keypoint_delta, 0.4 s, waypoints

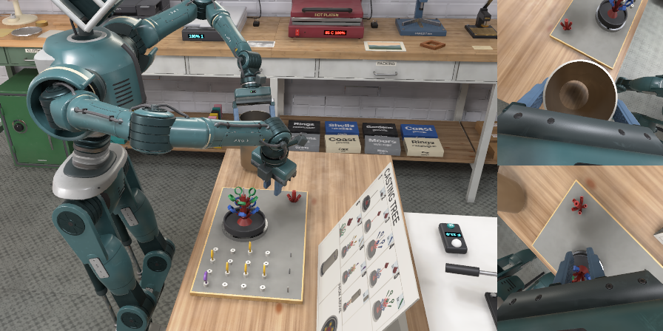R 45 744 1113, -1 94 34, 74 24 -63, 25. L 4 718 1412, 7 83 -56, -99 -1 -14, 99. Base. Camera 866, -1 52 85, 100 2 0

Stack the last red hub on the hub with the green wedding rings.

R537514566484517447503504476 L499497500514500502488500498 B500500500
